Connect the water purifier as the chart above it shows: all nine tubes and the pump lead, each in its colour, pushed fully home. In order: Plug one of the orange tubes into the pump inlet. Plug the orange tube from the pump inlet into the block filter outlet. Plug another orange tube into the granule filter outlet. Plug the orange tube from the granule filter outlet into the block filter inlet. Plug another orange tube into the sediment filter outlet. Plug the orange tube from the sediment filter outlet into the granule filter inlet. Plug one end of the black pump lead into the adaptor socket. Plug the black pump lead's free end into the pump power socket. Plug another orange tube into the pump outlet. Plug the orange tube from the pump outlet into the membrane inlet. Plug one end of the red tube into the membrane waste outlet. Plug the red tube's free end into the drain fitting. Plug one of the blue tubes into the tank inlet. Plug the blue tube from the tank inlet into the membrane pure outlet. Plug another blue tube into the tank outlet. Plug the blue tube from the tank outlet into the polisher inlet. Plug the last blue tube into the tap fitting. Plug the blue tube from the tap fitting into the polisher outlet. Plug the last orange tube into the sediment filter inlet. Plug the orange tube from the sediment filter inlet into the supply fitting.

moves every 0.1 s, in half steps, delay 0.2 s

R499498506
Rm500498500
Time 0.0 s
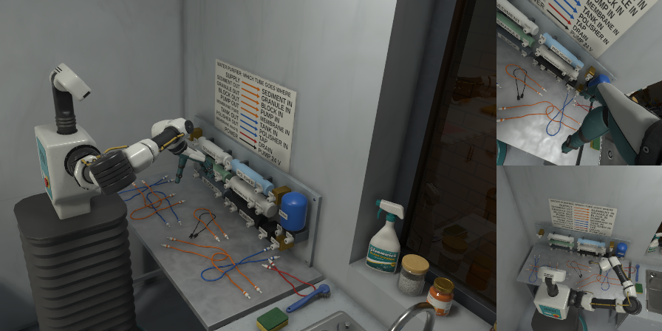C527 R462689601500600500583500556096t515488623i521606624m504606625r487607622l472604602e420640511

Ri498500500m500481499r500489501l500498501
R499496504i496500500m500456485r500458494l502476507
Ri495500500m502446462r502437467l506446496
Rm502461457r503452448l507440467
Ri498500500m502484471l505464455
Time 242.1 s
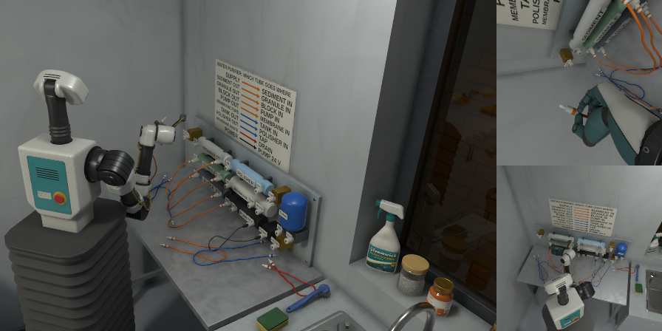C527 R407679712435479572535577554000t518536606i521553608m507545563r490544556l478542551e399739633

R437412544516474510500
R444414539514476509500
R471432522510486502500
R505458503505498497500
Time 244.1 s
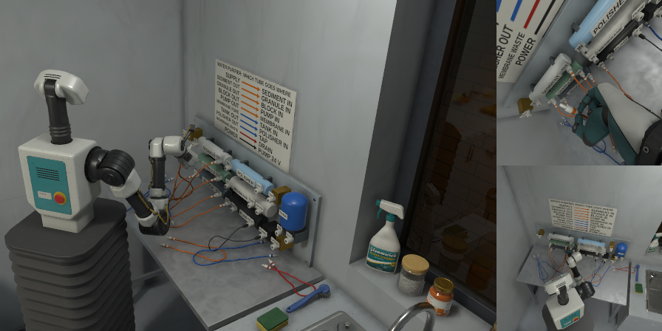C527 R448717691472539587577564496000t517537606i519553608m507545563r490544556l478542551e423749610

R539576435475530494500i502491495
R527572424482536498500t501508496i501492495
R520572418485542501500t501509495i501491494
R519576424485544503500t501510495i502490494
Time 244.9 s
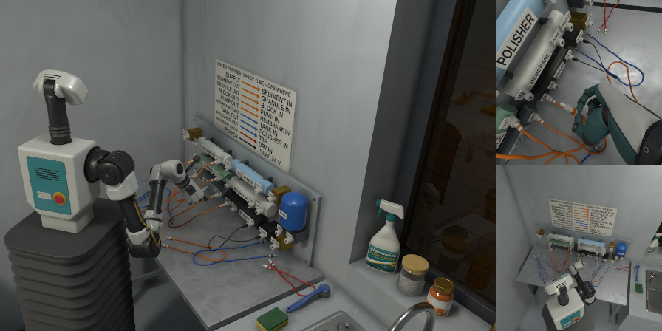C527 R463752668511564576563555445000t517537606i520553609m507545563r490544556l478542551e418755586

R552592536472510508500
R550588535472510508500
R537566528478508507500
R524544522484506507500
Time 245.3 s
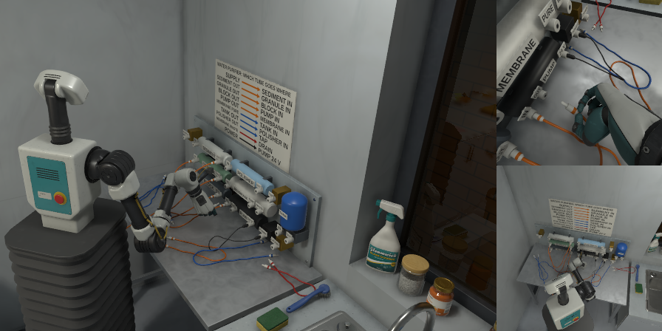C527 R475773674513579560555544429000t517537606i520553609m507545563r490544556l478542551e423753596

R517518514493504503500
R516502512t501510495i501490494
R510496508t501507497i500493496
R505496505500500500500t501505497i501494496
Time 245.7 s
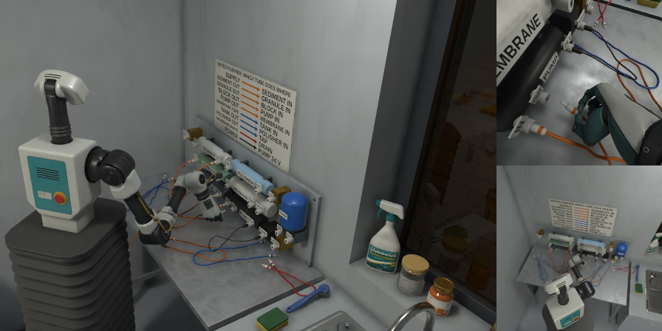C527 R480779677513583554551541425000t517537606i520553609m507545563r490544556l478542551e425750602

Rt501506497
hold
hold
hold
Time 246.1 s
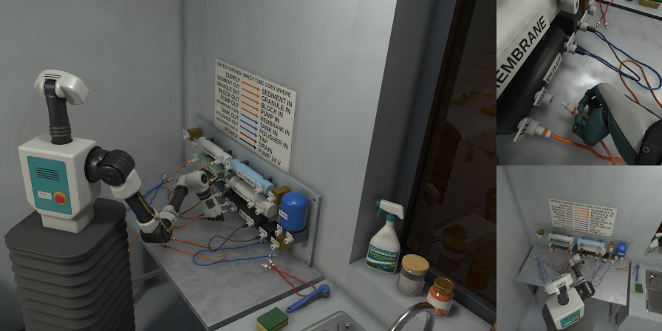C527 R481779678513583554551541424000t517537606i520553609m507545563r490544556l478542551e426750603

hold
R498496498
hold
hold
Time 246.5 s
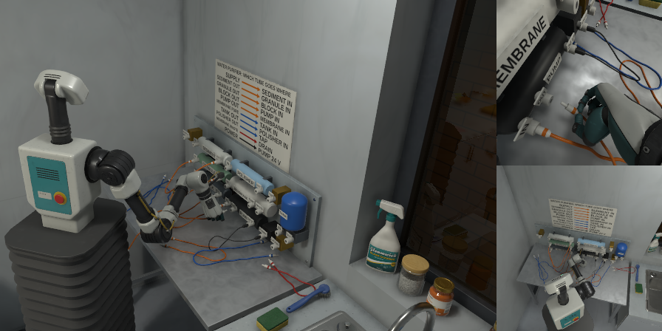C527 R481779678513583554551541425000t517537606i520553609m507545563r490544556l478542551e426750603

hold
hold
hold
hold
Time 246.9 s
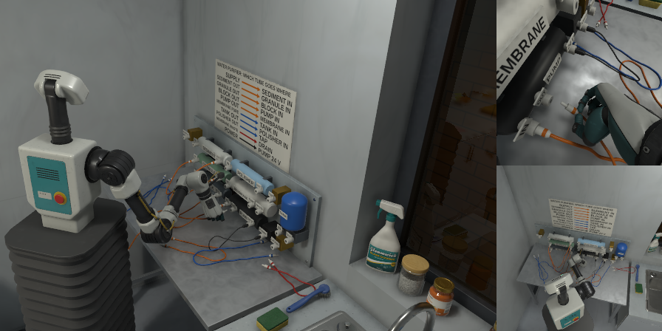C527 R481779678513583554551541425000t517537606i520553609m507545563r490544556l478542551e426750603

R487478505506496499500
R473456511516490500500
R459432518525486499500
R450416522531482499500
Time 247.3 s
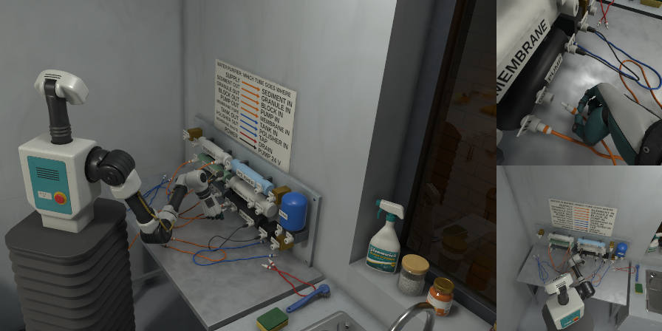C527 R478775679511580559554545429000t517537606i520553609m507545563r490544556l478542551e425751601

R443408525535482499500
R443406526534482501500t501507497i500493496
R445408527533482501500t501508496i500492495
R445410527532482503500t502509495i502491494
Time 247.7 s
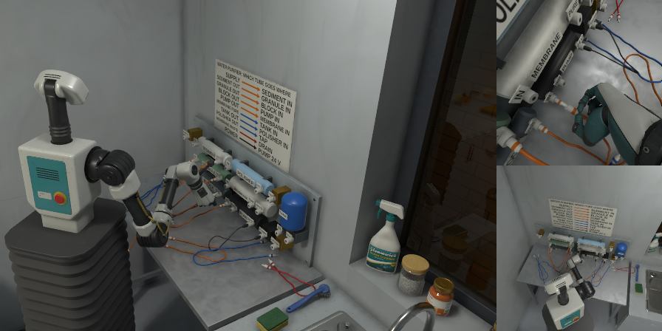C527 R467756685502564577562560449000t517537606i519553609m507545563r490544556l478542551e422752599

R445408527534482503500t502508496i502492495
R445408525532482503500t501507497i501493496
R445408527532482505500t501506497i501494496
R445410529532482505500
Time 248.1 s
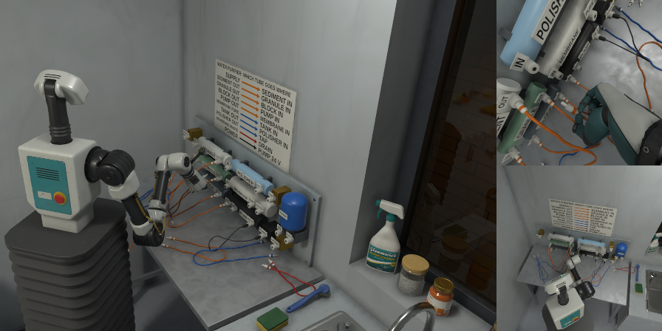C527 R455736691490544589566570473000t517537606i519553609m507545563r490544556l478542551e417752603

R444410531534480505500t502507497i502493496
R441412534533478507500t501506497i501494496
R440414538531478509500t501507497i501493496
R440416542529478508500t501506497i501494496
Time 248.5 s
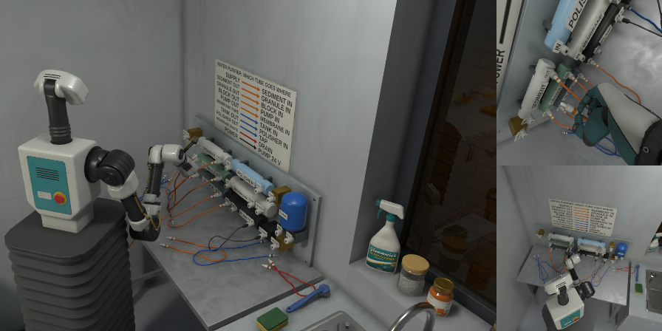C527 R443717698476521595564577500000t517537607i520553609m507545563r490544556l478542551e413751610

R441420546529476508500
R440422548529474508500
R438422550529474508500t501507497i500493496
R440422550527474508500t501508496i500492495
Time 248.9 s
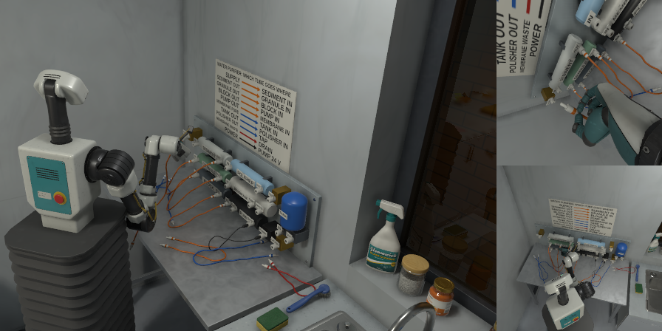C527 R428697709457496590556577530000t517537607i520553609m507545563r490544556l478542551e407747621

R438422552525474509500t501509496i501491495
R438424552523476509500t502508496i502492495
R438424552521476509500t502509496i502491495
R437422554521476509500t502508496i502492495
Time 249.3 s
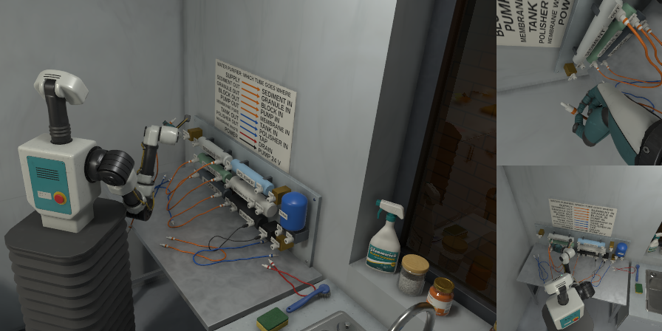C527 R415680720442478578543573553000t517537607i520553609m507545563r490544556l478542551e402740632

R438422552519476508500t501509495i500491494
R440422550515476507500t501510495i500490494
R442424549513478505500t501511494i499490493
R445432545511480505500t501512493i500488492
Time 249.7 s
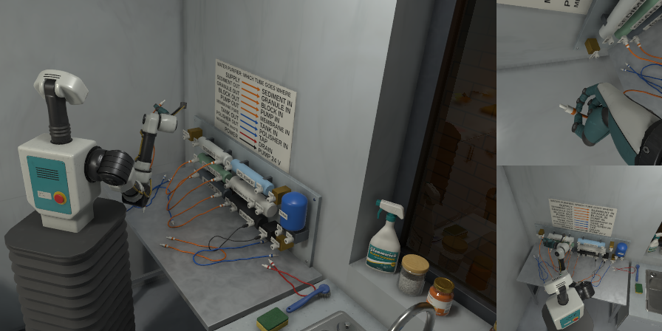C527 R403665730432466565529568567000t518537607i521553609m507545563r490544556l478542551e398730643

R455444535508484502500
R468456524504488499500
R479470514502492498500t501510495i501490494
R486482507t501507497i500493496
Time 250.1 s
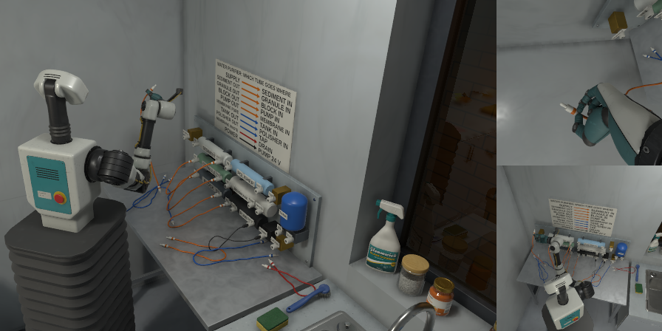C527 R393653738425461553519564574000t517537607i520553608m507545563r490544556l478542551e397720651

Rt501506497i500494496
R496496499
hold
hold
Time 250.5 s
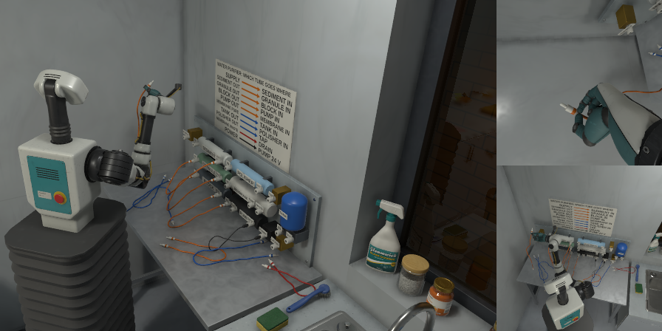C527 R392651739424461552518564575000t517537607i519553609m507545563r490544556l478542551e397718652

hold
hold
hold
hold
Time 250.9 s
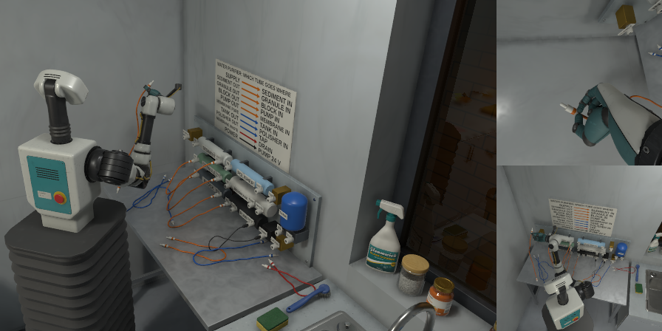C527 R392651739424461552518564574000t517537607i519553609m507545563r490544556l478542551e397718652

hold
hold
hold
hold
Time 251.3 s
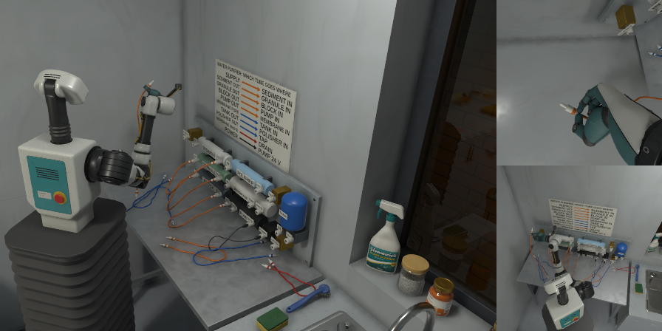C527 R392651739424461552518564574000t517537607i519553609m507545563r490544556l478542551e397718652

R497496497
hold
hold
hold
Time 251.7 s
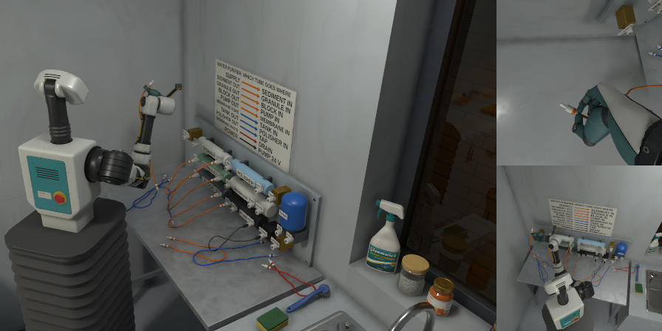C527 R392651739424461552518564574000t517537607i519553609m507545563r490544556l478542551e397718652

hold
hold
hold
hold
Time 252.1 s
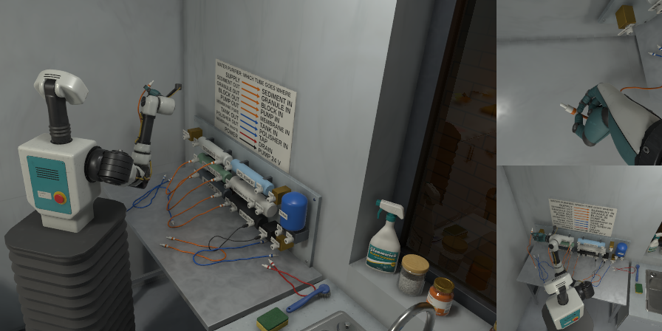C527 R392651739424461552518564574000t517537607i519553609m507545563r490544556l478542551e397718652

hold
hold
hold
hold
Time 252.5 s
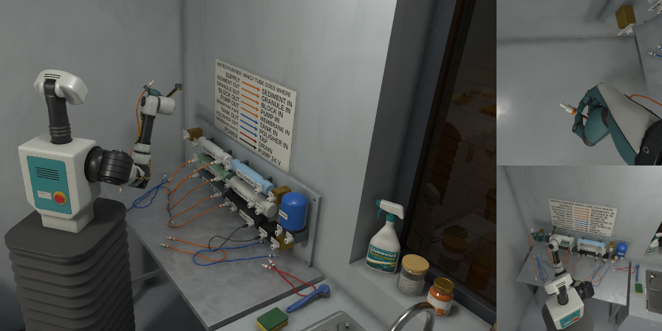C527 R392651739424461552518564574000t517537607i519553609m507545563r490544556l478542551e397718652

hold
hold
hold
hold
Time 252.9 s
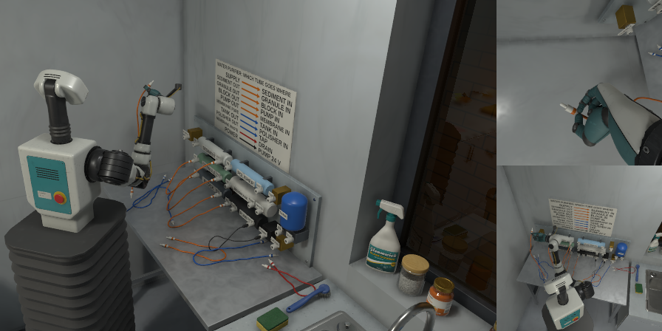C527 R392651739424461552518564574000t517537607i519553609m507545563r490544556l478542551e397718652

hold
hold
hold
hold
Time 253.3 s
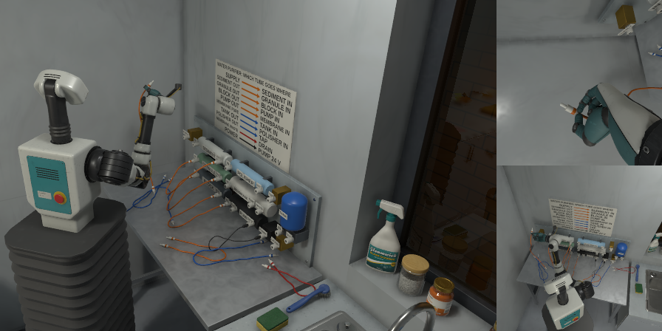C527 R392651739424461552518564574000t517537607i519553609m507545563r490544556l478542551e397718652

hold
hold
hold
hold
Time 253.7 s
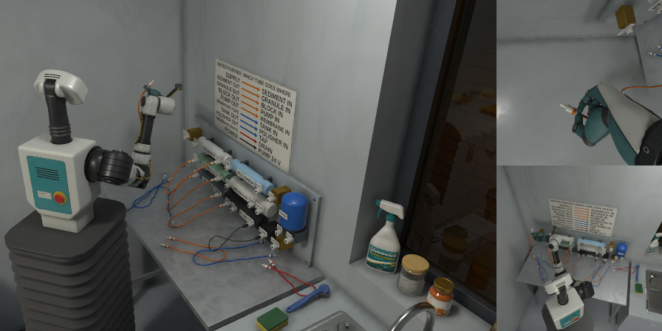C527 R392651739424461552518564574000t517537607i519553609m507545563r490544556l478542551e397718652

hold
hold
hold
hold
